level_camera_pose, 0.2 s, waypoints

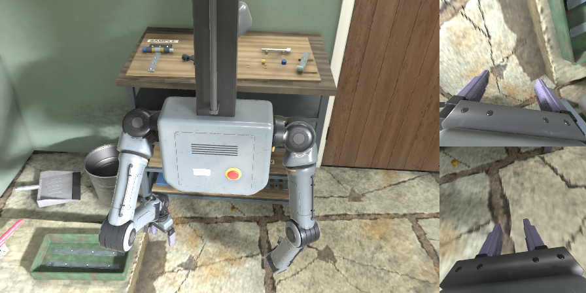R 257 1539 1158, 6 71 70, 100 -1 -8, 44. L -238 1353 1120, 0 100 0, -78 0 63, 94. Base. Camera 1590, 0 61 79, 100 0 0
R564885540506571570600499492044 L441838530500600500422500563094 B500500500

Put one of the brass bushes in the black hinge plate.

R563885542506571571600500492044 L439838532500600500422500563094 B529527500
